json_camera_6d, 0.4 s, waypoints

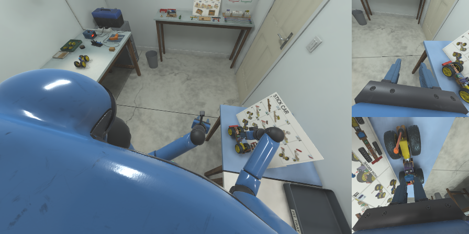R 451 117 770, -4 15 99, -99 10 -5, 21. L 173 17 752, 32 -35 88, 92 34 -20, 49. Base. Camera 1636, 0 -51 -86
{"right": {"position": [0.451, 0.117, 0.770], "rotation": [0.109, 0.983, -0.145, -0.993, 0.103, -0.052], "gripper": 0.021}, "left": {"position": [0.173, 0.017, 0.752], "rotation": [0.226, -0.875, -0.429, 0.919, 0.337, -0.203], "gripper": 0.049}, "base": [0.000, 0.000, 0.000]}

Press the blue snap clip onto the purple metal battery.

{"right": {"position": [0.451, 0.121, 0.778], "rotation": [0.098, 0.984, -0.145, -0.994, 0.091, -0.055], "gripper": 0.000}, "left": {"position": [0.173, 0.017, 0.752], "rotation": [0.226, -0.875, -0.429, 0.919, 0.337, -0.203], "gripper": 0.049}, "base": [0.000, 0.000, 0.000]}
